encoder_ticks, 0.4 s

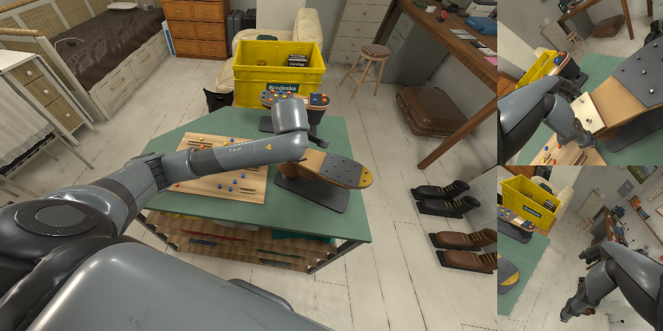R joints 62 90 -13 111 92 -100 38, 505 -335 1282, 0 0 -100, 100 0 0, 96, tips 17 -13 122, 29 106 123, 6 107 125, -18 107 121. L joints 40 34 -49 114 22 -88 57, 569 40 905, 2 3 -100, -99 13 -1, 76, tips 16 2 124, 28 -90 124, 6 -90 125, -13 -42 56. Torso joints 617. Base. Head 21 53. Camera 120 27 1364, 57 22 -79, 36 -93 0
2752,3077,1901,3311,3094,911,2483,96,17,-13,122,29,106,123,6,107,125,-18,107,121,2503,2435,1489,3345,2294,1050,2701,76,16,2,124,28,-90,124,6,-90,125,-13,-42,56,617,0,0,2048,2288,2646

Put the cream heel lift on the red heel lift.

2752,3077,1900,3311,3094,911,2483,96,17,-13,122,29,106,124,6,107,125,-18,107,121,2503,2435,1489,3344,2294,1050,2701,79,16,4,124,28,-92,124,6,-92,125,-14,-41,56,617,0,0,2048,2288,2646
